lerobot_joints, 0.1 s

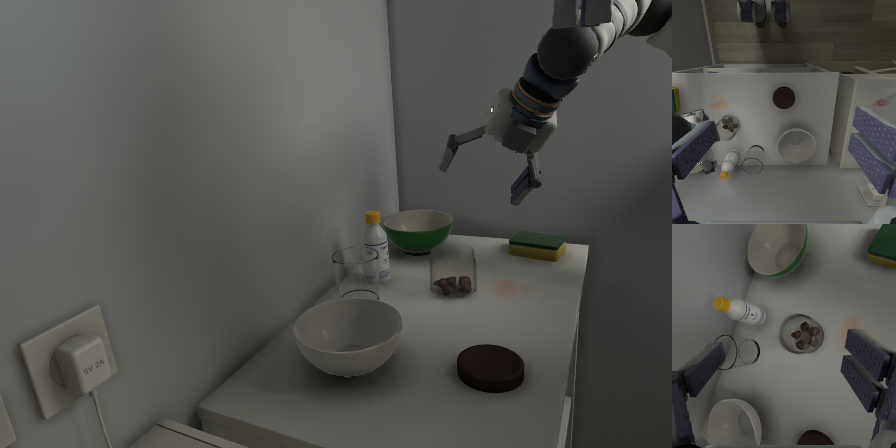R joints 149 20 69 107 -93 -86 -24, 479 -105 207, 54 -27 -80, -83 -34 -44, 110. L joints 170 20 80 73 -39 -115 59, 328 101 415, 0 0 -100, 0 100 0, 120. Torso joints 386. Camera 296 672 406, 48 -82 -31, -88 -47 -10
{"right_j1.pos": 149.3, "right_j2.pos": 19.6, "right_j3.pos": 69.3, "right_j4.pos": 106.5, "right_j5.pos": -92.5, "right_j6.pos": -86.2, "right_j7.pos": -23.8, "right_grip.pos": 92, "left_j1.pos": 169.5, "left_j2.pos": 20.2, "left_j3.pos": 79.5, "left_j4.pos": 73.0, "left_j5.pos": -38.9, "left_j6.pos": -114.6, "left_j7.pos": 59.3, "left_grip.pos": 100, "t1.pos": 385.9}

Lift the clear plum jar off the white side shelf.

{"right_j1.pos": 146.8, "right_j2.pos": 14.4, "right_j3.pos": 61.9, "right_j4.pos": 111.1, "right_j5.pos": -104.8, "right_j6.pos": -83.6, "right_j7.pos": -36.6, "right_grip.pos": 92, "left_j1.pos": 169.6, "left_j2.pos": 20.2, "left_j3.pos": 79.5, "left_j4.pos": 73.0, "left_j5.pos": -38.9, "left_j6.pos": -114.7, "left_j7.pos": 59.4, "left_grip.pos": 100, "t1.pos": 385.3}
